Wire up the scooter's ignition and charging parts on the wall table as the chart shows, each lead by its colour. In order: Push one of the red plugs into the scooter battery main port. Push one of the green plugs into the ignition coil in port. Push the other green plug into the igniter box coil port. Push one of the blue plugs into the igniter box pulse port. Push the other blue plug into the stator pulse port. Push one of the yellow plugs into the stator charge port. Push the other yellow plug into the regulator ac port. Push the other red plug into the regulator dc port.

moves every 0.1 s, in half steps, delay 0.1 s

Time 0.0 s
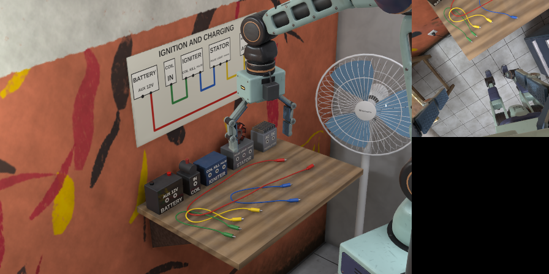C527 R522664551501600500588499547138e584562498

hold
B503498503
B512492512
B523485524
B534479535
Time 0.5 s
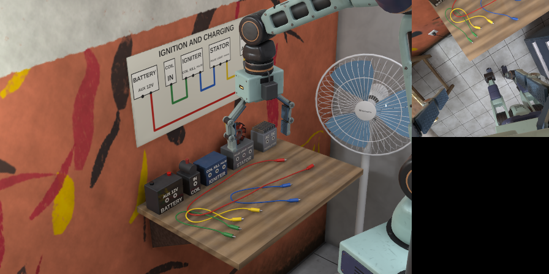C527 R520664552501600500587499549138e584562500

B543474543
B549471549
B550470550
B548471549
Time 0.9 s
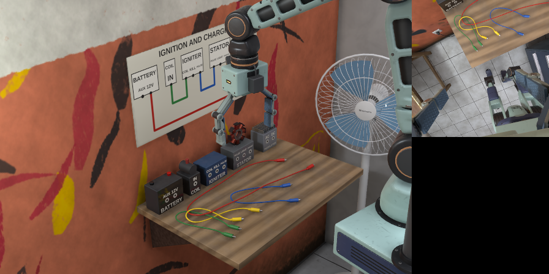C527 R512664563501600500580499560138e582562518

B544473545
B537477538
B528483529
B516490517
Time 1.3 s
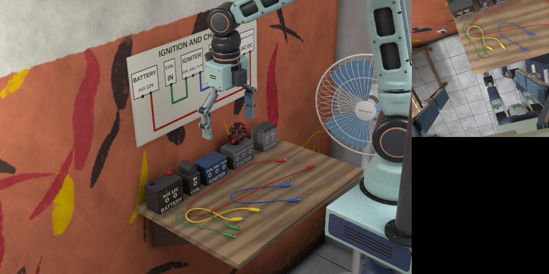C527 R502664573501600500571499570138e578562538

hold
hold
R502504501500504500460 B500500500
R504514511500510500460
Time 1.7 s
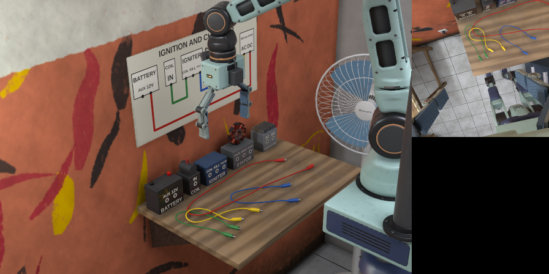C527 R501664573501600500570499571138e576562542

R510534530500526500460
R518556546500544500460
R526580568500562500460
R534598588500576500460
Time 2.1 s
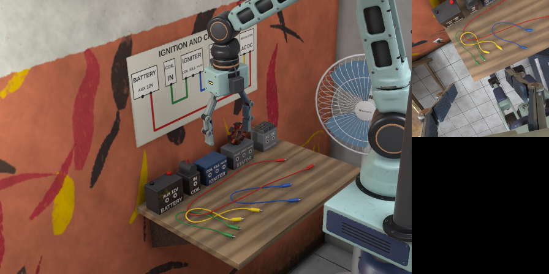C527 R504674581501600500586499552099e574563545

R538608599500582500460
R538608602502584501460
R540610603502586501463
R540610603502586501500
